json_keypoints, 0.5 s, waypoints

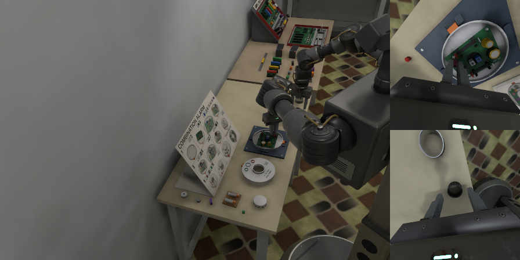R 585 -321 51, 1 0 -100, -91 -42 -1, 58. L 536 -75 39, 0 0 -100, 34 94 0, 11. Base. Camera -350 964 1227, 64 -41 -65, -60 -79 -9
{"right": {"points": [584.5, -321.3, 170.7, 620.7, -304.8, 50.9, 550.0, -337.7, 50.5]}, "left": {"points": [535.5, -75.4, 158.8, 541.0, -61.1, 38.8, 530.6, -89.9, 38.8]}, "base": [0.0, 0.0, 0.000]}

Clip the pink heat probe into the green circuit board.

{"right": {"points": [584.9, -321.2, 170.5, 621.0, -304.8, 50.7, 550.3, -337.6, 50.3]}, "left": {"points": [535.6, -75.4, 150.5, 539.3, -66.1, 30.6, 532.5, -84.9, 30.5]}}
